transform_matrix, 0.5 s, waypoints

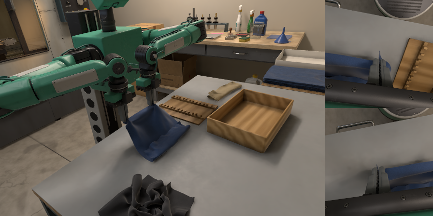R 373 -351 103, 0 1 -100, 11 99 1, 2. L 394 -191 100, 0 -1 -100, 11 99 -1, 2. Base. Camera 858 -877 514, -45 76 -48, 87 48 -6
right matrix: -0.994 0.107 -0.002 0.373 0.107 0.994 0.006 -0.351 0.002 0.006 -1.000 0.103; gripper: 0.002
left matrix: -0.993 0.114 -0.003 0.394 0.114 0.993 -0.010 -0.191 0.002 -0.011 -1.000 0.100; gripper: 0.002
base: 0.000 0.000 0.000

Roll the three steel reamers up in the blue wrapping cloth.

right matrix: -0.994 0.109 -0.003 0.432 0.109 0.994 -0.001 -0.359 0.003 -0.001 -1.000 0.155; gripper: 0.003
left matrix: -0.994 0.108 0.002 0.451 0.108 0.994 -0.006 -0.196 -0.002 -0.006 -1.000 0.149; gripper: 0.000
